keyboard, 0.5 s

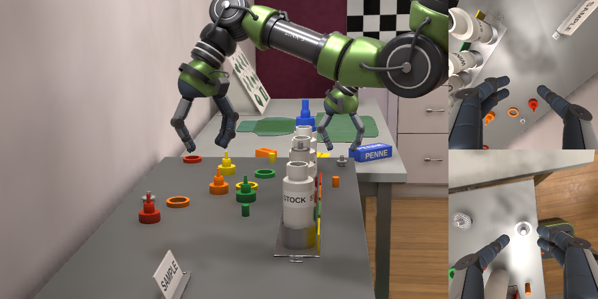R 302 425 1766, 2 100 -1, 98 -2 -22, 44, tips 0 -31 145, 12 30 147, -12 30 147. L -43 280 1227, 3 100 2, -90 3 -43, 44, tips 0 31 145, 12 -30 146, -12 -30 146. Base. Camera 483, -1 23 97, 100 3 0

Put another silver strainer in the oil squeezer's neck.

R> f4 s1 L> x1
